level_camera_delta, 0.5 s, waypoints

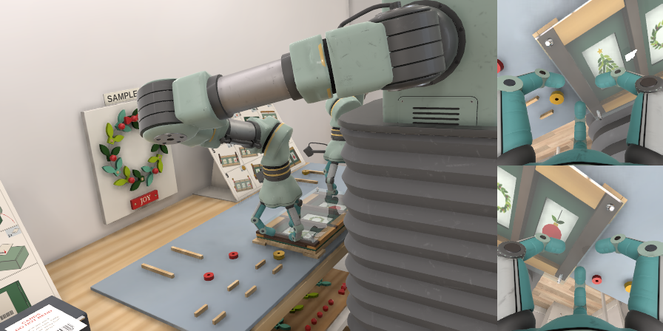R 213 444 1159, -9 99 -9, 59 13 80, 46, tips 0 -31 133, 27 16 133, -27 16 133. L 45 447 934, 7 99 12, 58 -14 80, 46, tips 0 31 133, 27 -16 133, -27 -16 133. Base. Camera 492, -3 28 96, 100 9 0

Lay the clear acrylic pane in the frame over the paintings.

R500502502496500504484i498491498m501489497 L498503499506500497495i500511498m500509498 B500500500
